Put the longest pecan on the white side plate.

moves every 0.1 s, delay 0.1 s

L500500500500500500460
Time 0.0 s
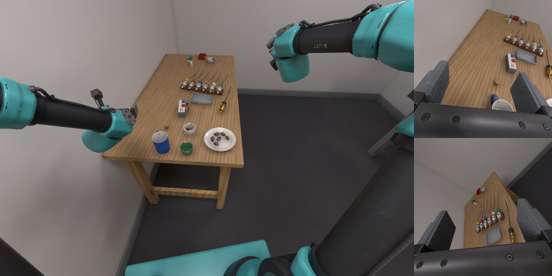C547 R566566428510515598574565483094 L410603385488521597599500513094

L502502502500499500460
L506504505499497499460
L513508511497494498460
L519512516496492497460
L525516520494489496460
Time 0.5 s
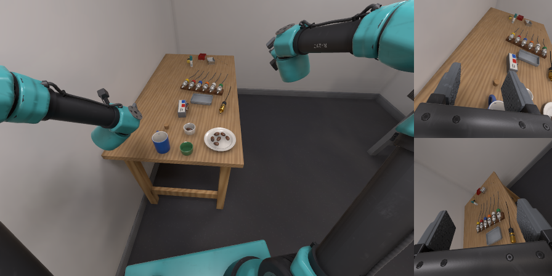C547 R566566428510515598574565483094 L414605388482524595598498519058

L527518522493486495461
L528520523493485494500
L527521522493486493500
L526520520492486492500
L525520519491486492500
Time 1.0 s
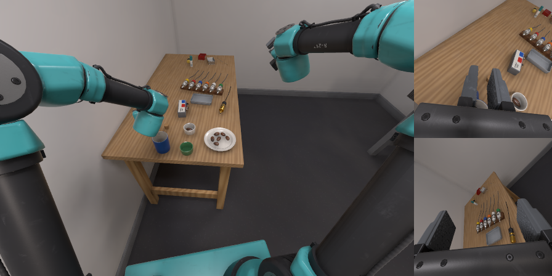C547 R566566428510515598574565483094 L430617401461541582588491546015

L524519518491487492500
L524520518492488491500
L522520516492489490500
L521520516491489489500
L521520515491489489500
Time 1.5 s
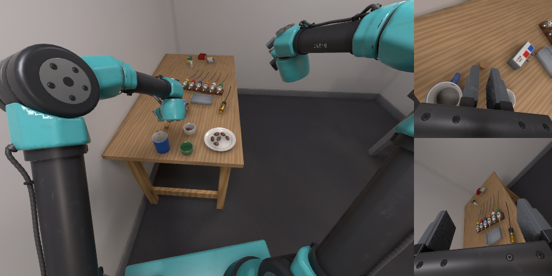C547 R566566428510515598574565483094 L441626410453558566575486565015

L522521514491490488500
L521521514491491488500
L519521514491492488500
L519522513491492487500
L519522512491493486500
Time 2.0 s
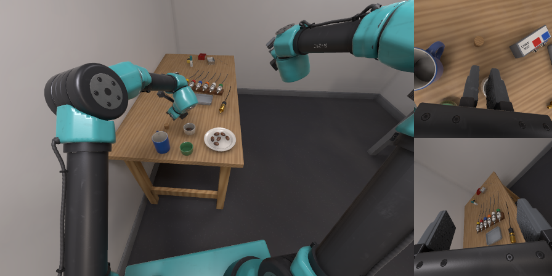C547 R566566428510515598574565483094 L454639418459580544556484581015

L518522511491494486500
L517522510491494486500
L517523510491494486500
L516524509491495485500
L514524508491495485500
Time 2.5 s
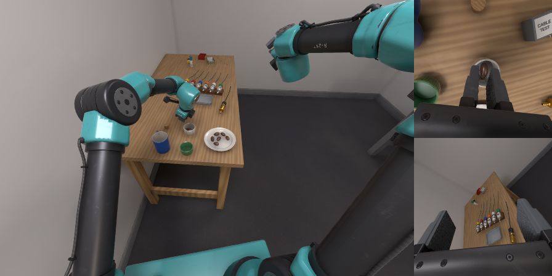C547 R566566428510515598574565483094 L463650424476593527544486589015

L512525507491495486500
L511524505492496487500
L509520503494497488500
L505515502495498490500
L503511501496498493500
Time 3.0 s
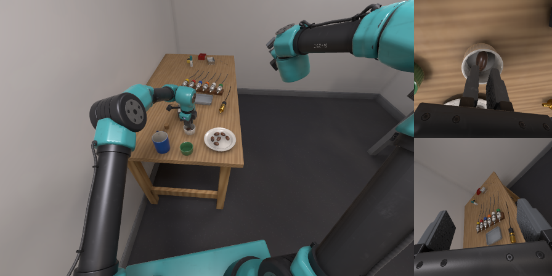C547 R566566428510515598574565483094 L469662426498599512534489593015

L502507500
hold
hold
hold
L499501501500501499505
L499503501500503499500
